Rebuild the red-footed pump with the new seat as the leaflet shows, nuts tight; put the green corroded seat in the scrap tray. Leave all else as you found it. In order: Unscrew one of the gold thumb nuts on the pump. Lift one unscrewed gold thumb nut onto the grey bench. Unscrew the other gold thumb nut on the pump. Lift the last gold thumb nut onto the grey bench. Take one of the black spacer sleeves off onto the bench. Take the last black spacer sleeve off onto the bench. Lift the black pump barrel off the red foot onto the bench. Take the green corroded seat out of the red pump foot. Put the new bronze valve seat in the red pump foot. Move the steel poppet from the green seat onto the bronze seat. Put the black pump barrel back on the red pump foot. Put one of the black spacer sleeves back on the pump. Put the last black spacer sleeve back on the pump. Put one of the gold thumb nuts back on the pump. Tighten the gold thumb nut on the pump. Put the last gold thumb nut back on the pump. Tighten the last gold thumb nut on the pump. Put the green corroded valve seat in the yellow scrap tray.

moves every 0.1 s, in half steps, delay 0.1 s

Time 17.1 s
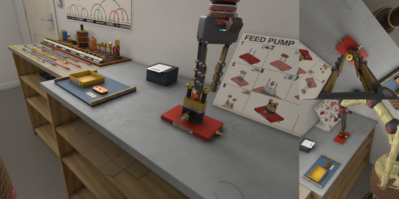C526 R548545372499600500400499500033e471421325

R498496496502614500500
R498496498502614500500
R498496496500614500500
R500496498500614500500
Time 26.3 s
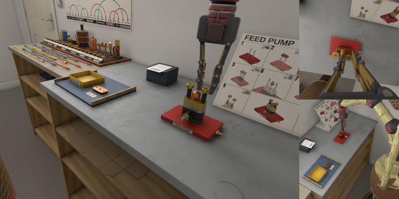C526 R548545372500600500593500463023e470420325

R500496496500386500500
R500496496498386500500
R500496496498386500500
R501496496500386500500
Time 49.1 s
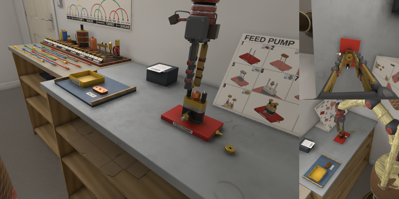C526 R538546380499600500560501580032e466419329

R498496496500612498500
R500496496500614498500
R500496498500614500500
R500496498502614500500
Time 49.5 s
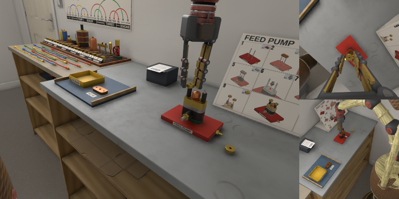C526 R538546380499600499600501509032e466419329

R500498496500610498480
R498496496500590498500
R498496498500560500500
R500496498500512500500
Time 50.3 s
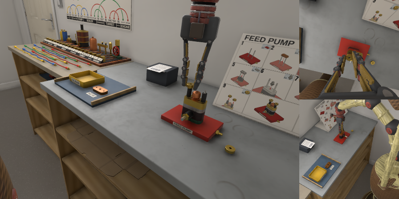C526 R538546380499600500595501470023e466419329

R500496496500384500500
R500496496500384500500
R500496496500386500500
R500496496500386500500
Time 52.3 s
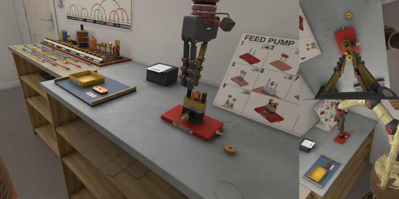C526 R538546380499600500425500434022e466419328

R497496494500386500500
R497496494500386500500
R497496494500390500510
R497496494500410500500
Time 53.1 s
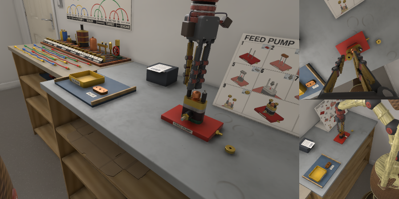C526 R538545380499600500538500407033e466419328

hold
hold
hold
hold
R498498496500522500500
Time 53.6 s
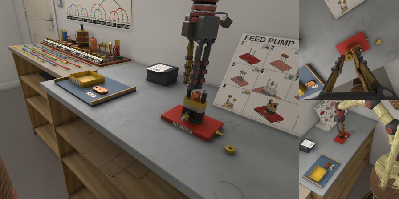C526 R538545380499600500538500407032e466419329

R498498496500548500500
R500496496500578500500
R500496498500600500500
R500496498500612498500
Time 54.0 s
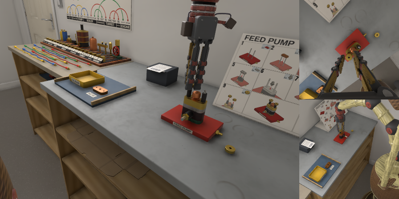C526 R538546380499600500506500400032e466419329

R498498498500614498500
R498496496502614500500
R500496496502614500500
R500496496500614500500
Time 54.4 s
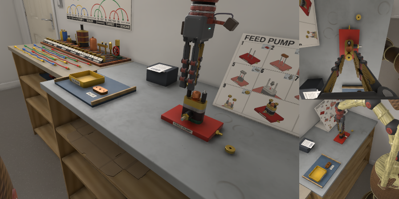C526 R538546380499600500431499428032e466419328

R500496498500614500500
R500496498500614500500
R500496496500614500500
R498496496500614500500
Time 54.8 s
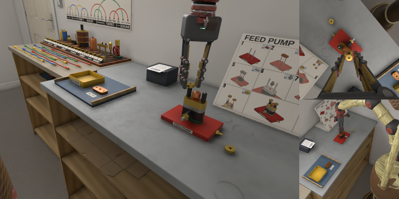C526 R538545380499600500400499503032e466419328

R498496496500614500500
R498496498500614500500
R500498498500614500500
R500498498500614500500
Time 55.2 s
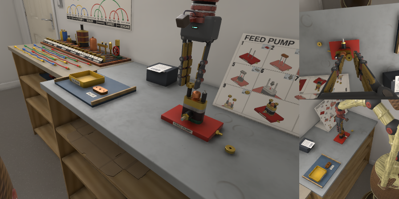C526 R538545380499600500435499576032e466419328

R500496496500614500500
R500496496500614498500
R498496496500614498500
R498496496500614500500
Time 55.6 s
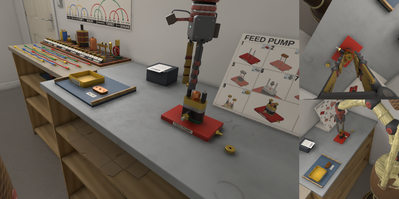C526 R538545380499600500512500599032e466419328

R500496498502614500500
R500498498500614500500
R498498496500614500500
R498496498500614498500
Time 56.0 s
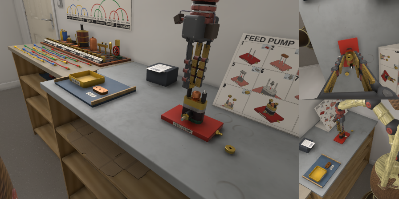C526 R538546380499600500582501557032e466419329

R498496496500614498500
R500496496500614500500
R500496496502610500480
R500496498502590498500
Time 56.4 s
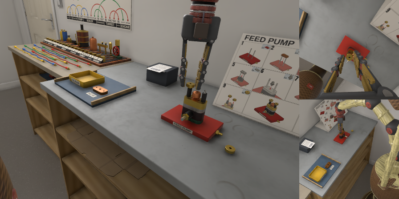C526 R538546380499600499598501478032e466419329

R498496498500560500500
R498496498500512500500
R500496498500466500500
R500498496500424500500
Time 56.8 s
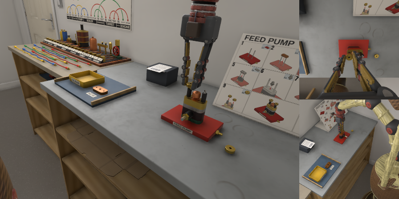C526 R538545380499600500579501439024e466419328

R500496496500398500500
R498496496500388500500
R498496498500386500500
R498496498500386502500
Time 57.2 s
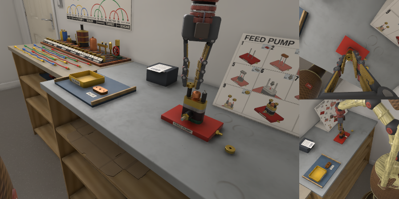C526 R538545380500600500600500501023e465419328

R498496496500386502500
R498496496500386502500
R498496496500386502500
R498496496500386502500
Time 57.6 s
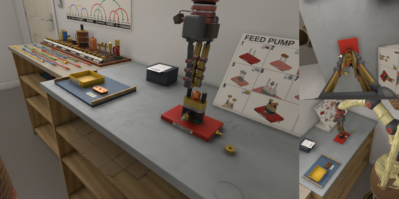C526 R538545380500600500567500574022e465419328

R496496497500386500500
R496496497498386500500
R496496497498386502500
R496496497498386502500
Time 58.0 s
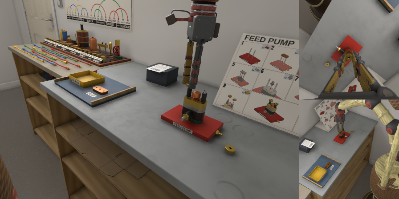C526 R538545380500600500490500599022e465419328

R495496495498386502500
R495496495498386502500
R497496494498386500500
R497496494500386500500
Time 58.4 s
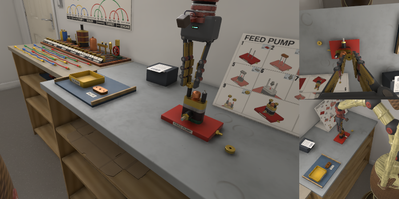C526 R538545380499600500420500559022e465419328

R497496494500386500500
R497496494498386500500
R497496494498386500500
R497496494498386500500
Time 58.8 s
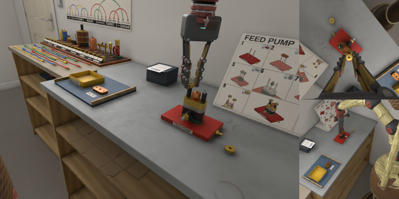C526 R538545380499600500402500480022e465419328

R497496494498386500500
R499496494498386500500
R499496494498386500500
R499496494498386500500
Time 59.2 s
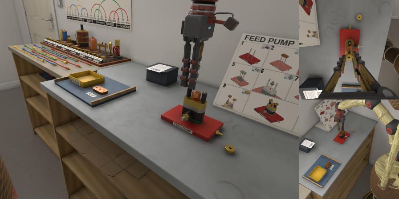C526 R538545380500600500449500414022e465419328

R500496496498390500510
R500496496498410500500
R500496496500434500500
R500496496500464500500
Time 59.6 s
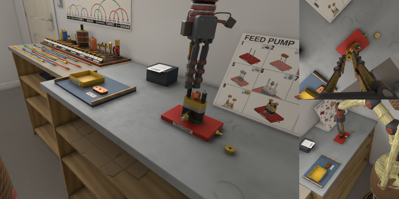C526 R538545380499600500523500403022e465419328

Re516502512
hold
hold
hold
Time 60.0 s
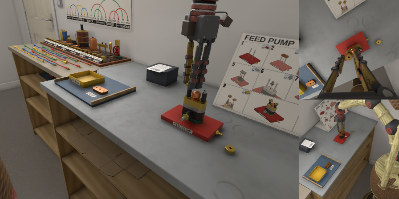C526 R538545380499600500538500407033e466418328

hold
R498498496500522500500
R498498496500548500500
R500498498500578500500
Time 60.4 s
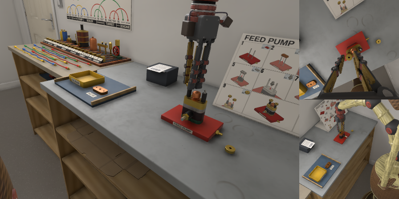C526 R538545380499600500532500405032e466418328

R500496498500600500500
R500496496500612500500
R500496496500614500500
R498496496500614500500
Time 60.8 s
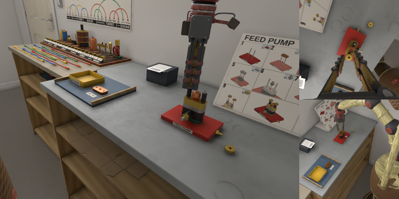C526 R538545380499600500466499406032e466418329

R498496498500614500500
R498498498500614498500
R500498496500614498500
R500496496500614500500
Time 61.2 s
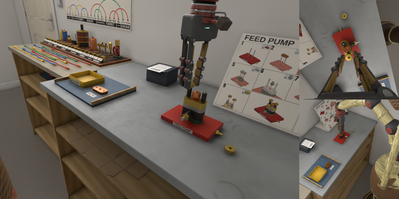C526 R538545380499600500408499462032e466418329

R500496496500614500500
R500496496500614500500
R498498498500614500500
R500496498500614500500
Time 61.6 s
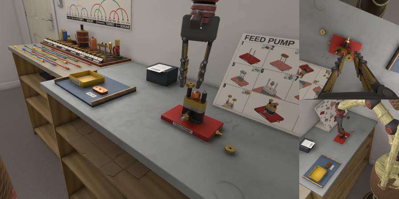C526 R538545380499600499410499543032e466419329

R500496496500614500500
R500496496500614498500
R498496496500614498500
R498496498502614500500
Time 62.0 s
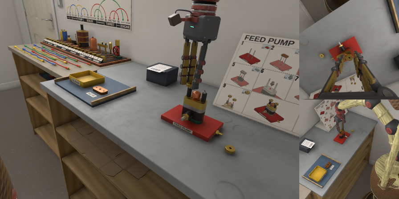C526 R538545380499600499471500596032e466419329

R500496498502614500500
R500498496500614500500
R498498496500614500500
R498496498500614498500
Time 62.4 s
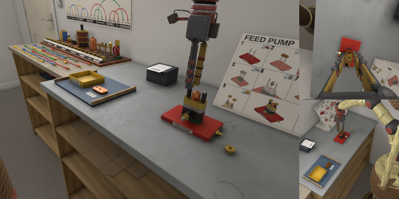C526 R538545380499600500552501586032e466419329

R500496498500614498500
R500496498500614500500
R500496496502614500500
R500496496500614500500
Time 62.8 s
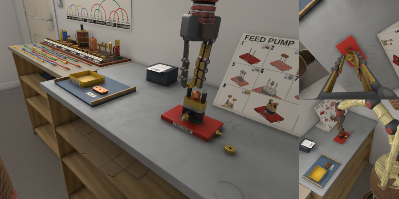C526 R538545380499600499598501519032e466419329

R498496496500610500480
R498496498500590498500
R498496498500560498500
R500496498500512500500
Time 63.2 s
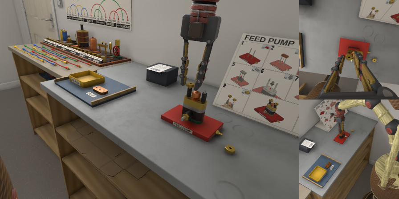C526 R538545380499600500584501446032e466419329

R500498496500466500500
R500498496500424500500
R500496496500398500500
R500496496500388500500
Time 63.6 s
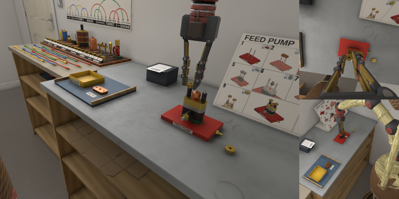C526 R538545380499600499592500461023e466419329

R500496496500386502500
R500496496500386502500
R498496498500386502500
R498496498500386500500
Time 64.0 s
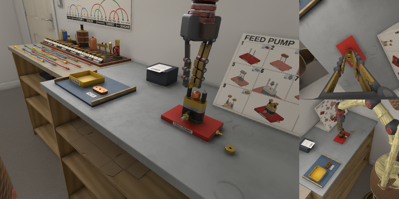C526 R538545380499600500591501541022e466419328

R498496498500386502500
R498496496500386502500
R498496496500386502500
R498496496500386500500
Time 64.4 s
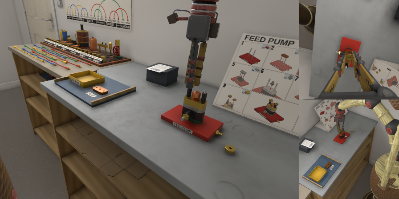C526 R538545380499600500531500595022e466418328

R498496496500386500500
R496496497498386502500
R496496497498386502500
R496496497500386500500
